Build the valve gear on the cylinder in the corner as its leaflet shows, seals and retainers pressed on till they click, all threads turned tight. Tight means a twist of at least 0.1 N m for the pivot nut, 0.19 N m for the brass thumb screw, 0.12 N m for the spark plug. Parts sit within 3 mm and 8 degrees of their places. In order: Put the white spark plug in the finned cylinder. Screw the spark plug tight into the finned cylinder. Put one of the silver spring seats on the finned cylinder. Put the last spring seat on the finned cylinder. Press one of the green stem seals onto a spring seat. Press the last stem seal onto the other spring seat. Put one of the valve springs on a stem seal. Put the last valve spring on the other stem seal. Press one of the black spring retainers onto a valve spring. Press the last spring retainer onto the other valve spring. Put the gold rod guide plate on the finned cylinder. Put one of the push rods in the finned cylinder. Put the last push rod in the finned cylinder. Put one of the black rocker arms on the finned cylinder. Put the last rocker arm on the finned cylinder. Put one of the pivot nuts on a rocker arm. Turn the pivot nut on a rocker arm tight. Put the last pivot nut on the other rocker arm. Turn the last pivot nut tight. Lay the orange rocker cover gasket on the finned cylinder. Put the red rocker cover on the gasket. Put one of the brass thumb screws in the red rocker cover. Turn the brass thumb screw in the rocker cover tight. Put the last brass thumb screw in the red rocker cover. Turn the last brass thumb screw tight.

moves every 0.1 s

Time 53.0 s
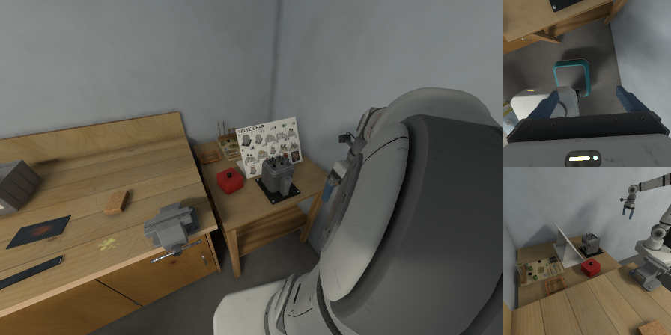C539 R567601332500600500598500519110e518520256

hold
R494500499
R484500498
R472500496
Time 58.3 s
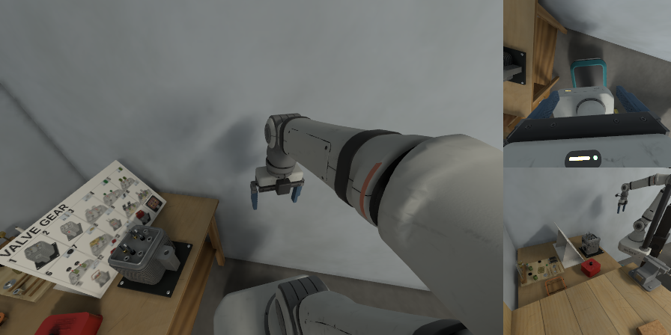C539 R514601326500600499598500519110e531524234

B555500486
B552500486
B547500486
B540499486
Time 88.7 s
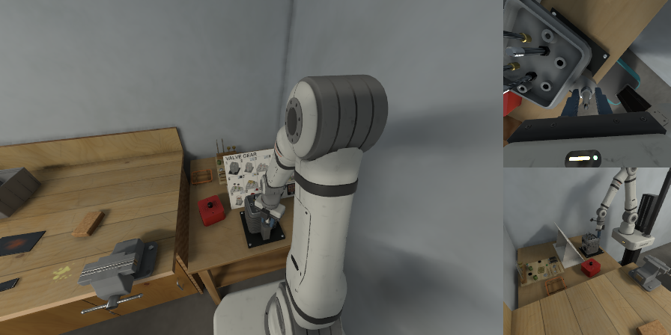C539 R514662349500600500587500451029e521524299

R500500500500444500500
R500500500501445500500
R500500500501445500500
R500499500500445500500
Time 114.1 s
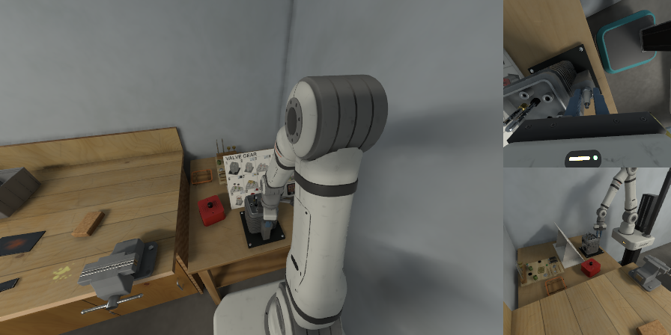C539 R514662349500600500485500401023e521524299

R500499499500516500500
hold
hold
R500499498500501500510
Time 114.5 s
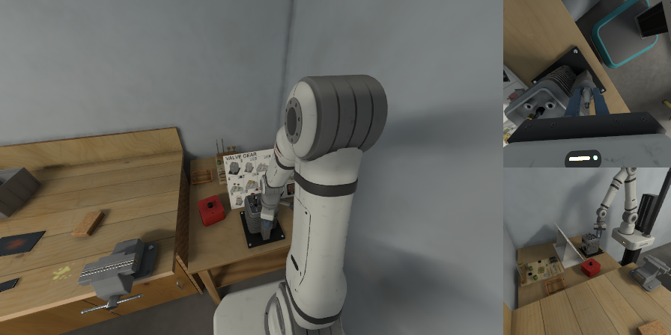C539 R514662349500600500473500404022e521524299

R500499498500501500507
hold
hold
R500500501
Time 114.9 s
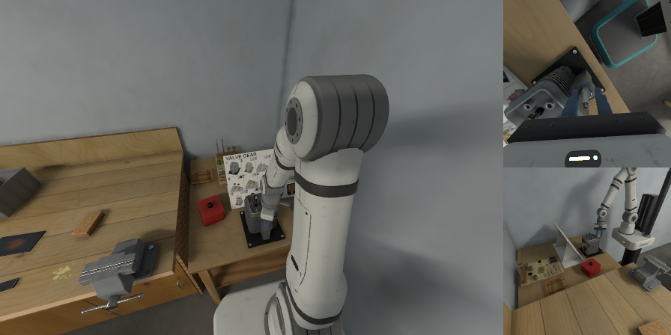C539 R514661348500600500472500404029e521524299

hold
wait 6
R500501500
R500502500
hold
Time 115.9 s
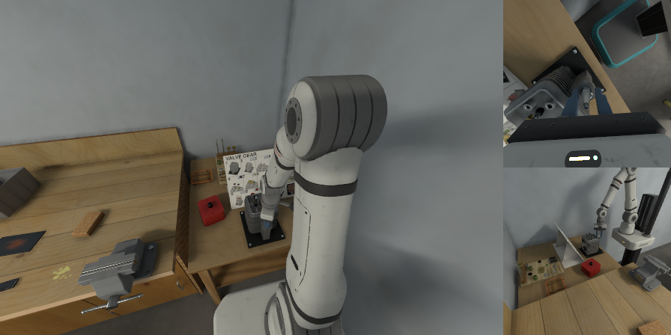C539 R514662349500600500472500404029e521524300

hold
hold
R500492500
R500483500
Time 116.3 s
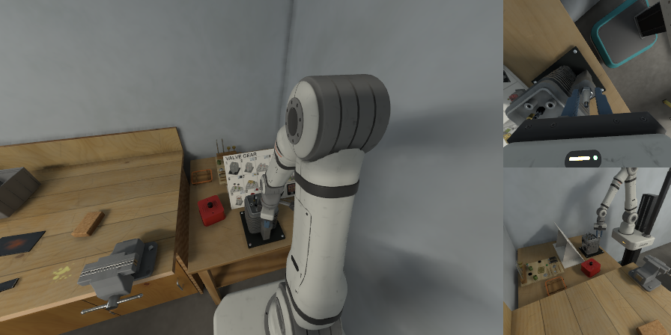C539 R514660349500600500472500404029e521524298

R500473500
R500467500
R500462500
R500460500
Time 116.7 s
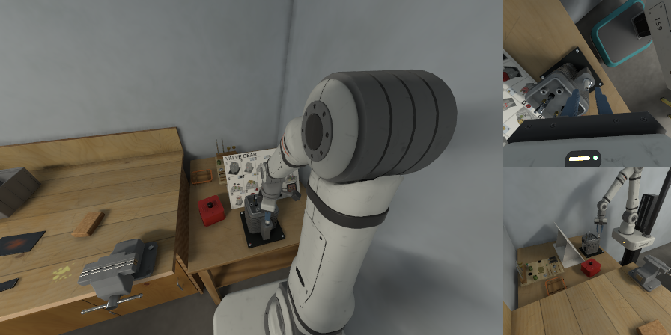C539 R514645348500600500472500404029e523521286

R500465500
R500473501
R500485501
hold
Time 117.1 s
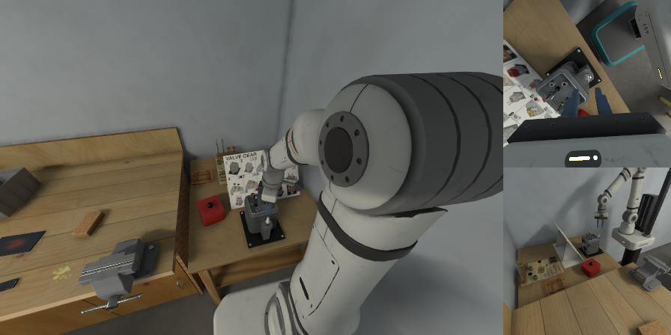C539 R514635349500600500472500404029e524519276

hold
hold
hold
hold
B505500500
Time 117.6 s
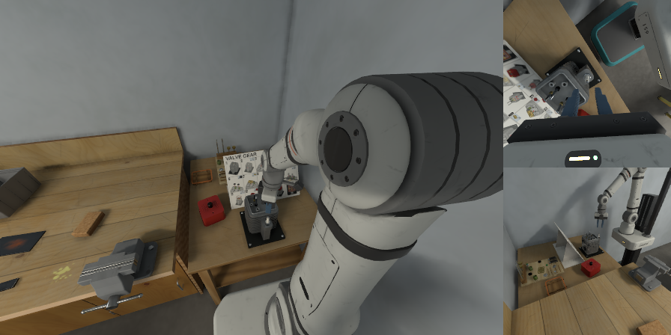C539 R514636349500600500472500404029e524519276

B515500500
B526500500
B535500500
B542500501
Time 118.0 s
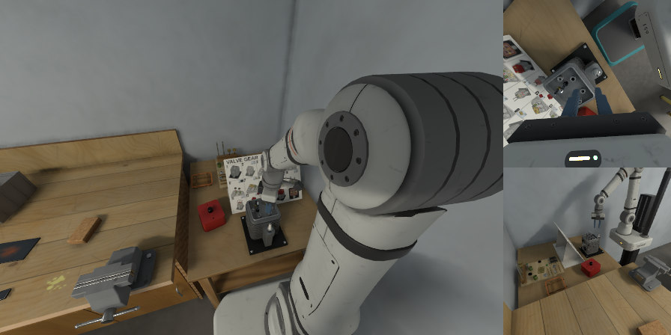C539 R514636349500600500472500404029e524519276

B546500501
B547500501
B544500501
B539500501
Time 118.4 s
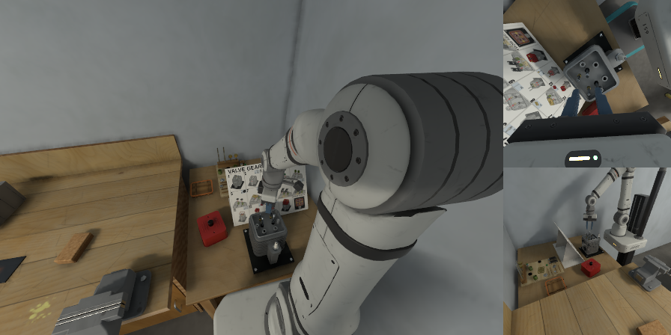C539 R514636349500600500472500404029e524519276

B531500501
B521500501
R500499498
hold
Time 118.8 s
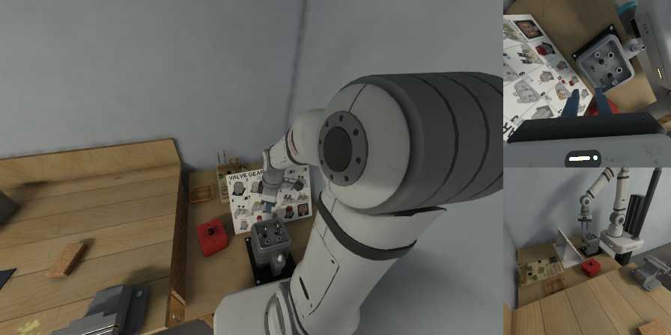C539 R514636348500600500472500404029e524519276

hold
hold
hold
hold
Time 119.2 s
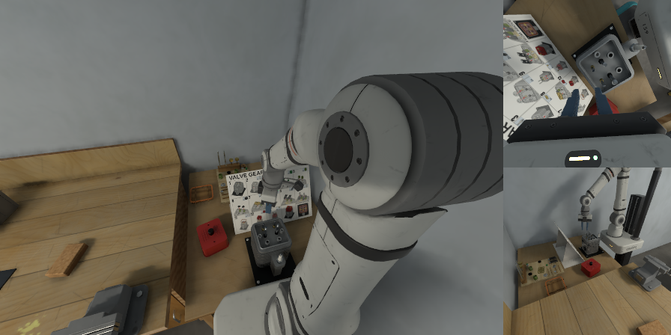C539 R514636348500600500472500404029e524519276

R496498507500501501505 B500500500
R491495517500503501500
R486490527500505502500
R483484532501507504500
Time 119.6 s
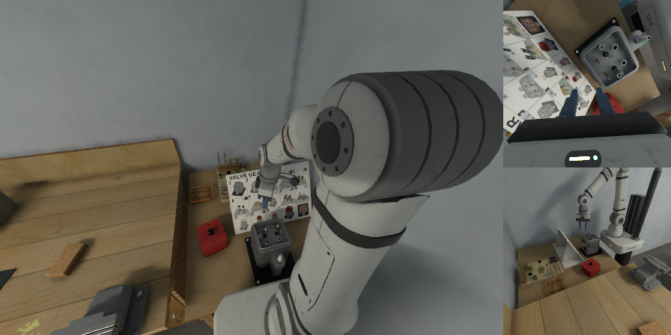C539 R510633355499600500468500405034e523520280

R479479540501509505500
R476476547501511506500
R473476552502513507500
R472478552502513508500
